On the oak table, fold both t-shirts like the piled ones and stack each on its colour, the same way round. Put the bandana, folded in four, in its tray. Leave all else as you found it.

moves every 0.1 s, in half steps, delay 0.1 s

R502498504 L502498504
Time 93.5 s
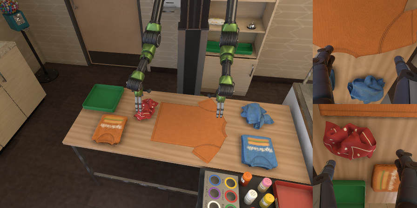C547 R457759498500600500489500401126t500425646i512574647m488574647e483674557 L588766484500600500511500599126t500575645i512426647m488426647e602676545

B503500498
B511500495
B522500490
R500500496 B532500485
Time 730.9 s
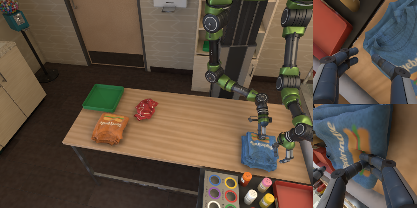C547 R647782431501584445521553582000t500501641i512497643m488499643e587736535 L653768390493595470463525589027t500523645i512478647m488479647e678712477

L513478511503470510500t500497499i500503499m500503499
L515478511503466512500t500498500i500501500m500502500
L517478513505462512500t500495499i500504499m500503499
L519478512505460512500t500499500i500501500m500501500
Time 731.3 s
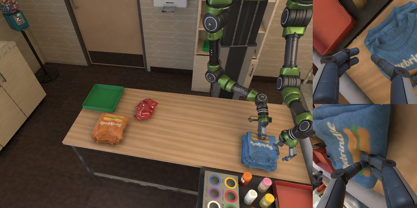C547 R647782431501584445521553582000t500501641i512497643m488499643e587736535 L654765391493595471449522583024t500521645i512480646m488480646e679714479

L519478514507456511500t500497499i500504499m500503499
L519480514507454511500t500500501i500500501m500501501
L521478514507452513500t500496499i500503499m500502499
L522480516507452513500t500501501i500499501m500500501
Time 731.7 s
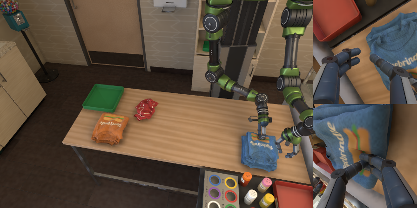C547 R647782431501584445521553582000t500501641i512497643m488499643e587736535 L658762393494596472430516570019t500519644i512483646m488482646e682716482

L517484513507466509500t500501501
L509492507505480506500m500499501
L504496504
L500498502
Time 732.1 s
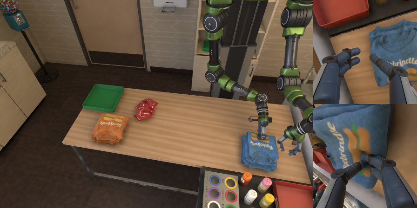C547 R647782431501584445521553582000t500501641i512497643m488499643e587736535 L661759395494597475416509554020t500519646i512482647m488482647e684719484

hold
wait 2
R500496502e504492498 L498492502e500492498
R500484502e504482498 L498482502e500480498
R500468502e504466498 L498466500e500466498
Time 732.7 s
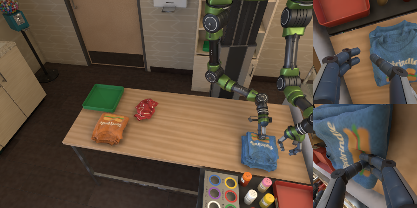C547 R647782431501584445521553582000t500501641i512497643m488499643e587736535 L661759395494597475416509553020t500519646i512482647m488482647e684719485

R500452500e502454498 L500450502e500452498
R500436502e502446498 L500436502e500444496
R498430502e502442498 L500428502e500440496
R498432502e502442498 L498432502e500440496
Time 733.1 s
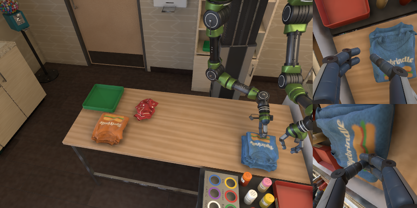C547 R647774431501584445521553582000t500501641i512497643m488499643e587727535 L661751395494597475416509553020t500519646i512482647m488482647e684710484

R498438502e502442498 L498438502e500440498
R498442502e502442498 L498442502e500440498
R500442502e502442498 L498442502e500440498
R500442502e502442498 L500440502e500442498
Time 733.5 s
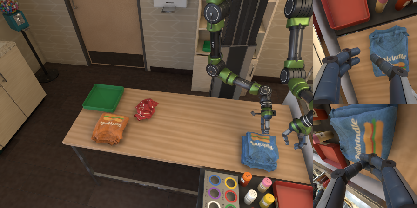C547 R647766431501584445521553582000t500501641i512497643m488499643e587721535 L661742395494597475416509553020t500519646i512482647m488482647e684703484

R500440502e502442498 L500440502e500442498
R498442502t500516490i500488493m500487493e502442498 L500442502e500442498
R498442502t500510494i500492496m500491496e502442498 L498444502e500442498
R498444502t500505497i500497498m500496498e502442498 L498444502e500442498
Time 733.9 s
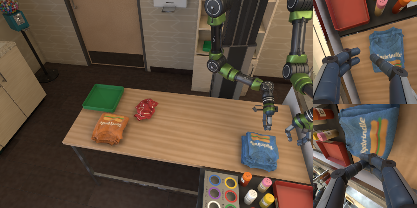C547 R647757431501584445521553582000t500501641i512497643m488500644e587712535 L661733395494597475416509553020t500519646i512482647m488482647e684694484

R498444502t500499500i500502501m500501500e502442498 L498442502e500442498
R498442502t500494502i500505502m500504502e502442498 L498442502e500442498
R498446502t500494502i500505502m500504502e504442498 L498444502e500442498
R500454502e504442496 L500452504e500444500
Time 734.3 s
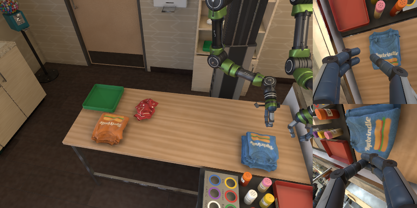C547 R647748431501584445521553582000t500499641i512500645m488502645e587703535 L661725395494597475416509553020t500519646i512482647m488482647e684685484

R500466502t500495502m500503501e504454496 L500466504e500456500
R500480502i500505502
Rt500495502
Rt500494502m500503501
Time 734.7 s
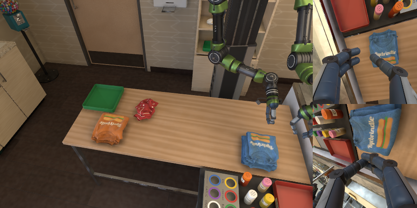C547 R647742431501584446521553582000t500498642i512501645m488503646e587695535 L661719395494597475416509553020t500519646i512482647m488482647e684678485

Rt500494501i500505502
hold
Ri500506502m500503501 L498496502
hold
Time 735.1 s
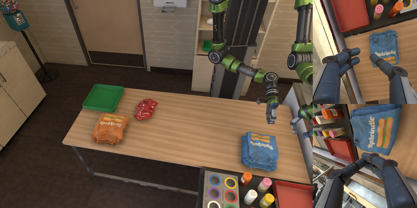C547 R647742431501584445521553582000t500494642i512505647m488505646e587695535 L661718395494597475416509553020t500519646i512482647m488482647e685678485

R495498507500506498500t500501500i500499499m500499499 L499498506
R481502514497516494500t500514493i500488494m500489494 L497504512500496500500
R468504521497528488500t500493503i500501501m500501501 L494508521502494500500
R460506528495534484500t500494504i500503502m500502502 L492512527502494500500
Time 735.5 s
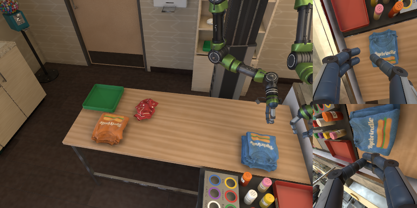C547 R646742432500584445526553581000t500496641i512503645m488503645e587695535 L661719396494597475415509552020t500519646i512482647m488482647e684678485

R456506530494538480500 L493512531504494502500
R456506528494538478500t500499501 L493512531504492502500
R456506526494538478500t500502500i500500499 L495512531504492502500
R456508526496538478500t500503500i500499500m500499500 L495512531502492502500
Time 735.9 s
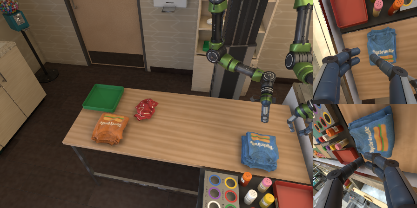C547 R639743436498582443547551572000t500490645i512506647m488506647e585695538 L660721400495597477413507549020t500519646i512482647m488482647e684680489

R456508526496540478500t500499500i500504500m500504500 L494512529502492502500
R456508524494540478500 L493512529502492502500
R456508524494540476500i500504500 L493512529504492500500
R456508522494538476500 L493512531504492500500
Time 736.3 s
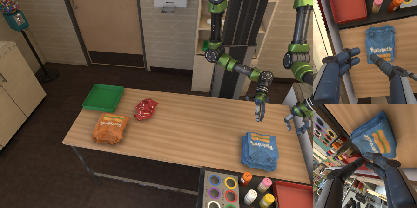C547 R632745440496581441569545557003t500489645i512509647m488509647e582695540 L659723405495597478411505545020t500519646i512482647m488482647e684684494

R456508520494538476500 L495514531504492500500
R457508518494538474500 L493514531
R457508518494538474500t500499501m500501500 L493512529502494502500
R457508516494538472500 L493512529502492502500
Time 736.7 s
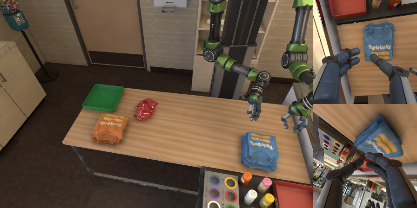C547 R626746443494579439583538542004t500489645i512510647m488510647e581695542 L658725409496598480409505542020t500519646i512482647m488482647e684685497

R457508514494538472500t500499500i500501499 L494512529504492502500
R455508512494538472500 L495514531504492502500
R453510512493538470500t500499500i500502500m500501500 L495514531504492500500
R449512513493538470500 L495512531504492500500
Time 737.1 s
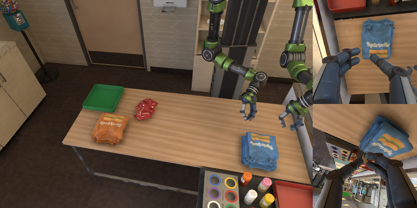C547 R619747445494578438594525522006t500488645i512511646m488510647e578696543 L657728413496598481408503538020t500519646i512482647m488482647e684687501

R447512513493538468500t500499500m500502499 L493512531502492500500
R447510513491538469500t500499500 L493512529502492502500
R447510513493538466500t500498500i500501500m500502500 L494514529502492502500
R447510511493536466500t500499500 L494512529504492502500
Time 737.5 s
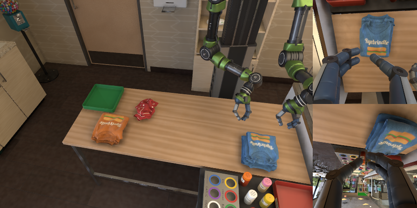C547 R611749446494576436600509501008t500487646i512512647m488512646e576695546 L656730417496598483406502534020t500519646i512482647m488482647e684689505

R449512509493536466500t500499500i500502500 L495512531504492500500
R451512508493536466500t500499500m500501500 L495514531504492500500
R455510508493536464500i500502500m500502500 L495514531502492500500
R459510508495536464500t500499500 L494512529502492500500
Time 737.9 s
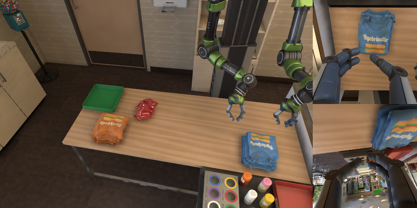C547 R602752448496575434597487479011t500485646i512514647m488514647e573695552 L655732422497599485404502530020t500519646i512482647m488482647e684691510

R464508505495536464500t500498500 L495514531502494500500
R472506502495536466500i500501500m500501500 L494512529504494502500
R478504500497536466500i500501500m500501500 L495514531504492502500
R486504499497536466500i500501500m500501500 L494514529504492502500
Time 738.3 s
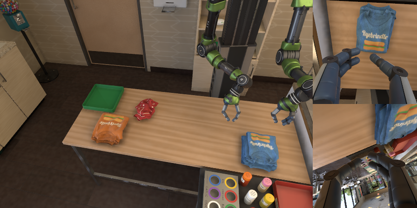C547 R597753448497573432587468462014t500484646i512515647m488515647e572695554 L654735427497599486403501526020t500519646i512482647m488482647e685692514

R492502499499536466500t500499500i500502500m500502500 L494514529502492500500
R498502496501536466500m500501500 L495512531502492500500
R502500496503538466500t500498500m500502500 L495512531502492500500
R503500494505538465500t500499500i500501500m500501500 L495512531504492500500
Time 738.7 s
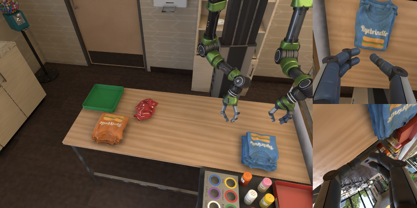C547 R596753447497574432573455448017t500483646i512516647m488516647e573695554 L654737430498599487402500522020t500519646i512482647m488482647e685693518

R505500493505538465500t500499500i500501500m500502500 L495514531504492500500
R507500491507536465500t500499500i500501500m500501500 L494512529502492500500
R509500491509536467500i500502500m500501500 L494512529502492502500
R511498489511536467500t500499500 L495514531502492502500
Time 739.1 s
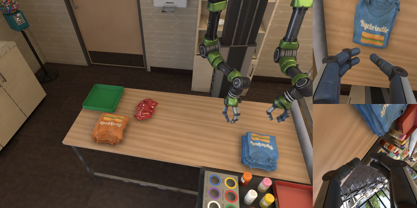C547 R597754446498576435551445434019t500481646i512517647m488518647e575695551 L653739435498599489402500518020t500519646i512482647m488482647e685694522

R513498489513538467500t500498500m500501500 L494514529504492500500m500499500
R513498489513538467500 L495514531504492500500
R513498489515538467500i500501500m500502500 L494512529504494500500
R513498489515538469500 L494512529502494500500
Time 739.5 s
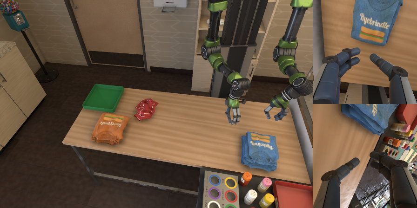C547 R599754444499581441525443422022t500479646i512519647m488519647e577696546 L652741439498600491401500514021t500519646i512482647m488481647e686695526

R513498487515540469500t500499500i500501500 L493514531502492500500
R513498487515540471500i500501500 L493514531502492500500
R513498487515540471500i500501500m500501500 L493512531502492500500
R513498487516540473500 L494512529504492500500
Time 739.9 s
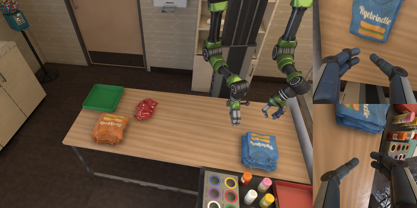C547 R601754442501585448498448415024t500479646i512520647m488520647e579696541 L651743444499600492400500510021t500519646i512482647m488481647e686695530

R513498489516536476500 L496512526
R509498493511524485500 L498508518502496500500
hold
hold
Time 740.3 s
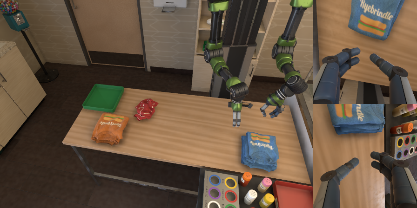C547 R603754440502589454477456413025t500478646i512520647m488521647e580695536 L650745447499600494400500506021t500519646i512482647m488481647e687695534

hold
hold
R504498496505514492500t500499500i500501500 L499504510500498500500
R509498491513526487500m500501500 L496508518502494500500
R513498485519536482500 L494512525502492500500
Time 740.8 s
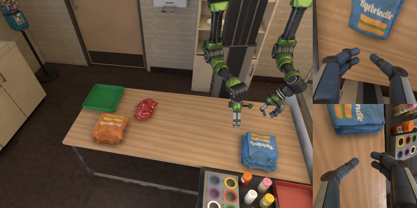C547 R603754440502589455474457414025t500478646i512521647m488521647e580695535 L650745448499600494400500506021t500519646i512482647m488481647e687695534

R515498485521540482500t500499500i500501500 L494512529502492500500
R517496482522542482500 L494512529502492500500
R519496482523544484500 L495512531504492500500
R519496482525544486500 L494512529504492500500
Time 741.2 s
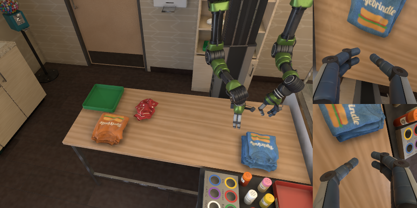C547 R605754437503594465450471418028t500477646i512522647m488522647e581694527 L649748452500600495400500501021t500519646i512482647m488481647e688696539

R520496480525544488500 L495514531504492500500
R520496480525544490500 L495514531502492500500
R520496480527546492500t500499500i500501500m500501500 L495514531502492500500
R520496478528546494500 L495514531502492500500
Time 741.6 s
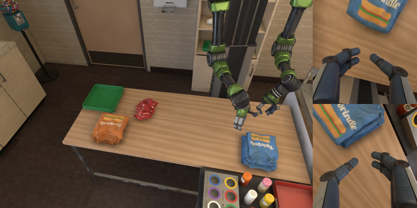C547 R608754435502597476432484428028t500477646i512522647m488522647e582693521 L648750456500600497400500497021t500519646i512482647m488481647e689696541

R522496478528546496500 L494514529502492500500t500501500i500499500
R522496478528544498500 L494512529502492500500
R522496478528542500500 L494512529504494500500
R517496484520532500500
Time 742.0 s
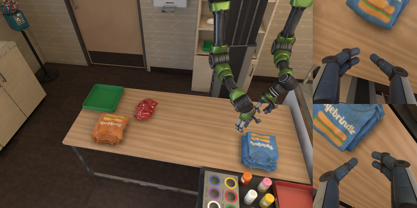C547 R612753431500600493415497448030t500476646i512523647m488523647e583689510 L648752461501600499400500493022t500520646i512481647m488481647e690695546

L497504512
L499502506500498500500
hold
hold
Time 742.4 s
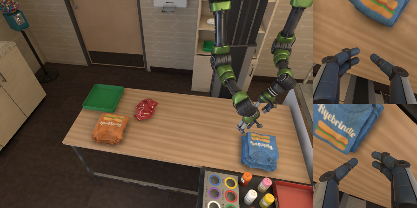C547 R613753429500600500409500458030t500476646i512523647m488523647e584688507 L647753463501600500400501491022t500520646i512481647m488481647e690695547

hold
hold
B499495495
B497486486
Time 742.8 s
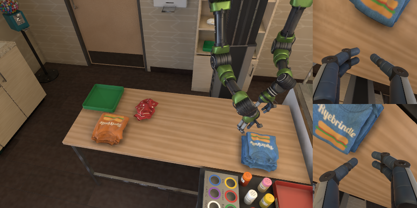C547 R613753429500600500409500458030t500476646i512523647m488523647e584688507 L647753463501600500400501491022t500520646i512481647m488481647e690695547

B495476475
B493468465
B491459457
B489451449
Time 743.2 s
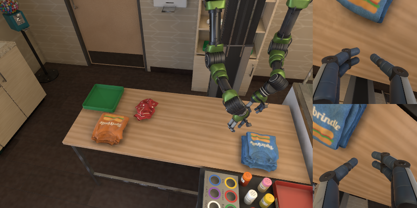C547 R597753433499600500407499464030t500476646i512523647m488523647e571688513 L632754464500600500400500497022t500520646i512481647m488481647e681695546

B488445442
L500498504 B486441437
B485438434
B484436431
